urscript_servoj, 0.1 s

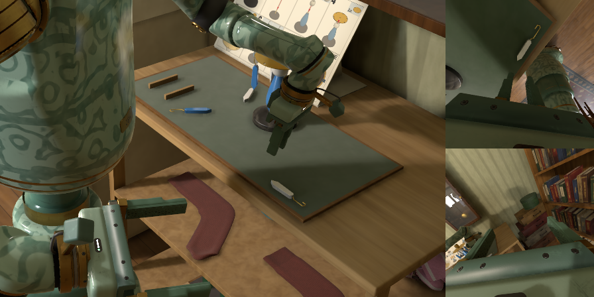R joints -52 46 41 125 -40 31 -86, 360 -391 1085, 87 49 -7, 46 -85 -25, 110. L joints 35 32 -45 95 99 -131 -111, 394 218 841, -21 -1 -98, -34 -94 8, 27. Torso joints 388. Base. Camera 513 -1008 1656, -15 81 -56, 98 21 4
servoj([-0.9077, 0.8009, 0.7213, 2.1855, -0.6906, 0.5492, -1.5006]) # right
rq_move(0) # right
servoj([0.6050, 0.5644, -0.7856, 1.6589, 1.7354, -2.2891, -1.9341]) # left
rq_move(193) # left
set_torso([0.388])
set_base([0.000, 0.000, 0.0000])

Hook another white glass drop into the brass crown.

servoj([-0.9071, 0.8001, 0.7211, 2.1853, -0.6908, 0.5512, -1.5021]) # right
servoj([0.7043, 0.4150, -0.8854, 1.4245, 1.6766, -2.3767, -2.0834]) # left
set_base([0.000, 0.000, -0.0003])
